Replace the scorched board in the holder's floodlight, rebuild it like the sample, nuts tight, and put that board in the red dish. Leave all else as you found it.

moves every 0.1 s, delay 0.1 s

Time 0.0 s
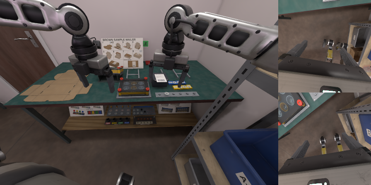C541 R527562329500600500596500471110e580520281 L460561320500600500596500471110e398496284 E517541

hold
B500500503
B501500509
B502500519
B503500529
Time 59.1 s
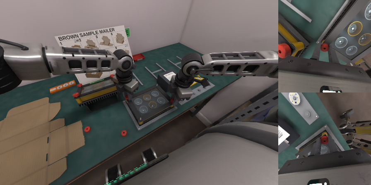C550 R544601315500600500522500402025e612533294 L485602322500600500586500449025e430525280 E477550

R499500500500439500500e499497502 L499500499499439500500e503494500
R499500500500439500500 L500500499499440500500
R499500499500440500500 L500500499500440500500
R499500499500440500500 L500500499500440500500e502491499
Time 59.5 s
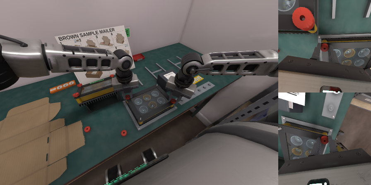C550 R544601316500600500590500456025e612532294 L485601322500600500594500535025e431523280 E477550

R499500499500439500500 L500500499500440500500
R499500499500439500500 L500500499500439500500
R500500499500440500500 L500500499500439500500e504493500
R500500499500444500500 L500500499500444500500
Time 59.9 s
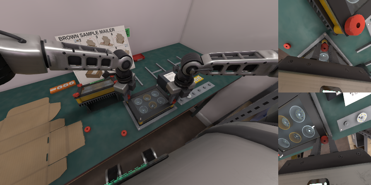C550 R544601316500600500591500542025e612533294 L485602322500600500531500595025e432520280 E477550

R500500499499464500500 L500500500500465500500
L500500500500487500500
R500500499500498500500
hold
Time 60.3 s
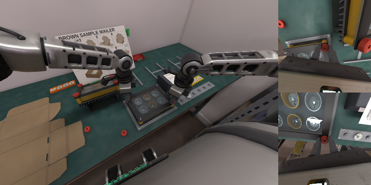C550 R544601316500600500565500576025e612533294 L485601322500600500489500599025e433518280 E477550

hold
R500500499500525500511 L500500500500525500511e499502500
R500500499500550500500 L500500500500550500500
R500500501500560500500 L500500500500559500500e496507500
R500500501500561500500 L500500500500560500500
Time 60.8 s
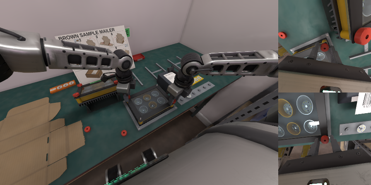C550 R544601315500600500587500549036e612533294 L485601322500600500524500597036e432519280 E477550

R500500500500561500500e500497500 L500500500500560500500e497507500
R500500500500560500500 L500500500500560500500
R500499500500560500500 L500499500500560500500e498504500
R500500500500561500500 L500500500500561500500
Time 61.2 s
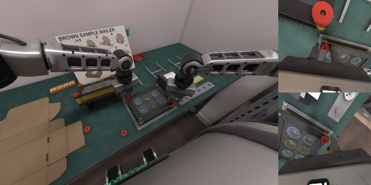C550 R544601316500600500593500462036e611532294 L485601322500600500591500543036e431522280 E477550

R500500500500561500500 L500500500500561500500
R500500500500560500500 L500500500500560500500e498506500
R500500500500560500500 L500500500500560500500
R500500500501561500500 L500500500500560500500e500501500
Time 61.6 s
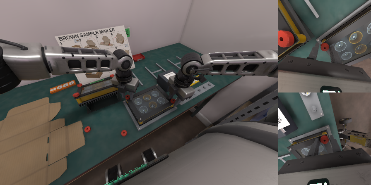C550 R544601315500600499528499404036e612533294 L485601321500600500590500456036e430525280 E477550

R500500500500561500500 L500500500500560500500
R500500500500561500500 L500500500500561501500
R500500500500561500500 L500500500500561500500e499504500
R500500500500560500500 L500500501500560500500
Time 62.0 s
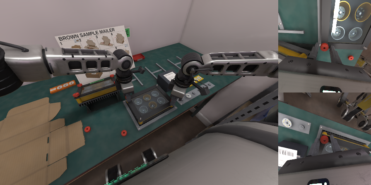C550 R544601316500600500442500418036e612533294 L485601321500600500521500402036e429527280 E477550

R500500500500560500500 L500500500500560500500
R500500500500561500500 L500501500500560500500e498501499
R500500500500561500500 L499500500501560500500
R500500500500560500500 L500500500500560500500
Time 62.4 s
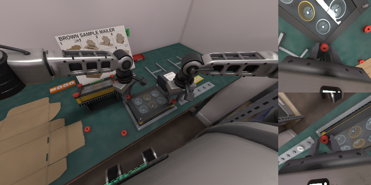C550 R544601315500600500400500494036e612534294 L485602322500600500437500422036e429528280 E477550

R500500500500560499500 L500500500500560500500e499503500
R500500500500561499500 L501500500500561500500
R500500500500561500500e500497502 L500500500500561500500
R500500500500556500500 L500500500500556500500
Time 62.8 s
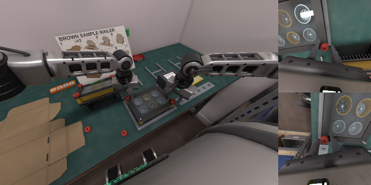C550 R544602315500600500433500575036e612534294 L485602322500600500400500500036e428530280 E477550

R500500501500535500500 L500500500500535500500
R500500500500509500484 L500500500500509500483
R500500500500478500500e500500500 L500500500500477500500e501496500
R500500500500453500500 L500500500500453500500
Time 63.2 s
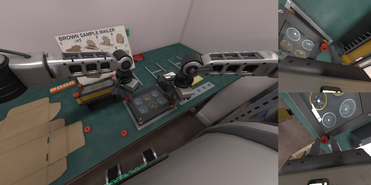C550 R544601316500600500479500598025e612533294 L485602322500600500413500550034e428531280 E477550

R500500500500441500500 L500500500500442500500e501497500
R500500500500439500494 L500500500500440500500
R500500500500440500500e500501500 L500500500500439500500e501496500
R500500500500440500500 L499500500500439500500
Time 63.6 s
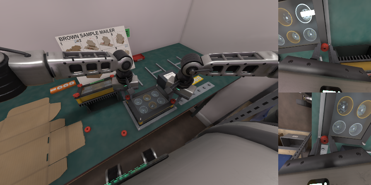C550 R544602315500600500416500555025e612533294 L485602322500600500403500475025e428530280 E477550

R500500500500439500500 L499500500500440500500e501495500
R500500500500439500500 L499500500500440500500
R499500500500440500500 L499500500500439500500
R499500500500440500500 L499500500500439500500e501495500
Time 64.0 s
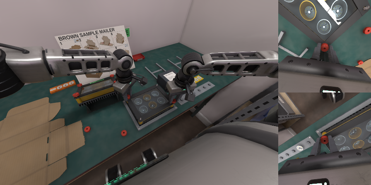C550 R544601315500600500405500469025e612533294 L485601322500600500459500409025e429527280 E477550

R499500500500439500500 L499500500500440500500
R499500500500439500500 L499500500500440500500
R499500500500440500500 L499500500500439500500e502494500
R499500500500440500500e500497502 L499500499500439500500
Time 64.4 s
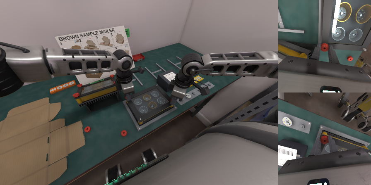C550 R544601315500600500465500406025e612533294 L485602322500600500546500411025e429527280 E477550

R499500500500439500500 L499500499500440500500
R499500500500439500500 L499500499500440500500
R499500500500440500500 L500500499500439500500
R499500500500440500500 L500500499499439500500e503494500
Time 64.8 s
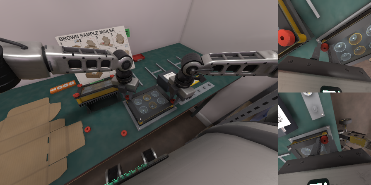C550 R544601316500600500551500414025e612533294 L485602322500600500598500480025e430524280 E477550

R499500499500439500500 L500500499499440500500
R499500499500439500500 L500500499500440500500
R499500499499440500500 L500500499500440500500e503493500
R499500499499440500500 L500500499500440500500
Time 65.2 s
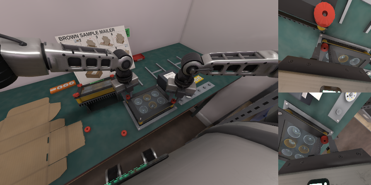C550 R544601316500600500599500486025e612533294 L485601322500600500577500564025e431522280 E477550

R500500499500439500500 L500500499500439500500e505491500
R500500499500443500500 L500500499500443500500
R500500499500464500500 L500500500500465500500
L500500500500487500500
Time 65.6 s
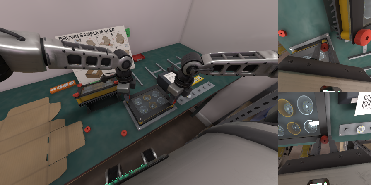C550 R544601316500600500580500560025e612533294 L485601322500600500509500600025e433518280 E477550

hold
hold
R500500500500525500511e500497502 L500500500500525500511
R500500500500550500500 L500500500500550500500
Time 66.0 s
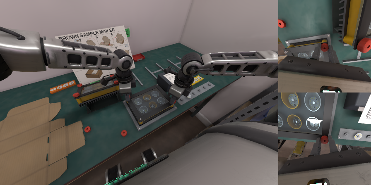C550 R544601316500600500566500575025e612533294 L485601322500600500488500599025e433518280 E477550

R500500500500560500500 L500500500500560500500e497506500
R500500499499560500500 L500500500500560500500
R500500500500561500500 L500500500500560500500
R500500500500561500500 L500500500500561500500e497506500
